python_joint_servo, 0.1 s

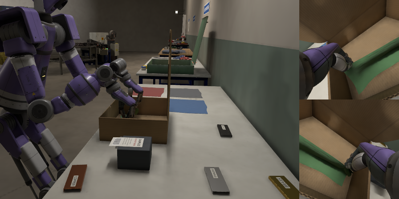R joints 36 12 -22 116 4 -95 24, 465 -111 878, -9 0 -100, 100 1 -9, 0, tips 14 43 124, 22 49 125, 5 49 127, -12 47 121. L joints 37 15 -23 117 7 -95 28, 465 119 878, -10 0 -100, -100 0 10, 0, tips 17 -49 122, 23 -58 128, 6 -45 123, -12 -47 122. Torso joints 467. Base. Camera 677 -1177 1251, -10 96 -25, 99 10 1
right.servo_j([0.624, 0.203, -0.377, 2.031, 0.070, -1.666, 0.421])
right.gripper.move(0.000)
right.move_thumb(0.014, 0.043, 0.124)
right.move_index(0.022, 0.049, 0.125)
right.move_middle(0.005, 0.049, 0.127)
right.move_ring(-0.012, 0.047, 0.121)
left.servo_j([0.644, 0.269, -0.408, 2.034, 0.122, -1.667, 0.484])
left.gripper.move(0.000)
left.move_thumb(0.017, -0.049, 0.122)
left.move_index(0.023, -0.058, 0.128)
left.move_middle(0.006, -0.045, 0.123)
left.move_ring(-0.012, -0.047, 0.122)
torso.move(0.467)
base.move(0.000, 0.000, 0.000)

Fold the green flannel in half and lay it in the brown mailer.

right.servo_j([0.668, 0.214, -0.397, 1.931, 0.101, -1.623, 0.437])
right.move_thumb(0.021, 0.080, 0.102)
right.move_index(0.017, 0.025, 0.112)
right.move_middle(0.005, 0.036, 0.119)
left.servo_j([0.671, 0.255, -0.411, 1.938, 0.129, -1.615, 0.471])
left.move_thumb(0.020, -0.078, 0.104)
left.move_index(0.018, -0.025, 0.112)
left.move_middle(0.005, -0.039, 0.119)
left.move_ring(-0.012, -0.048, 0.122)
